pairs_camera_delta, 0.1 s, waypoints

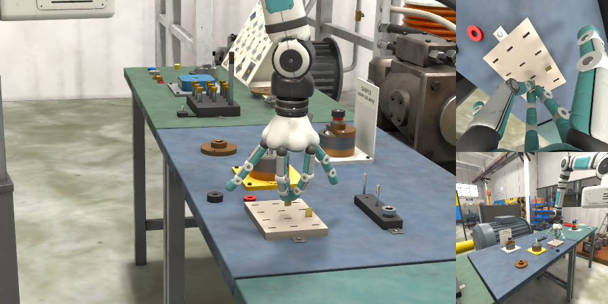R 111 74 1412, -2 96 29, 23 28 -93, 3, tips 0 -9 146, 102 -33 137, 6 7 147, -7 8 147, -102 -33 138. Base. Camera 542, 2 -96 -29

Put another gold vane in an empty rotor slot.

position x=-4 y=-25 z=+22 grip=-3 thumb thumb_x=+0 thumb_y=+3 thumb_z=-2 index index_x=+0 index_y=+0 index_z=+0 middle middle_x=-4 middle_y=-3 middle_z=-2 ring ring_x=+3 ring_y=-3 ring_z=-2 little little_x=-4 little_y=-1 little_z=-4 | base forward=+1 left=+0 turn_left=+0.0
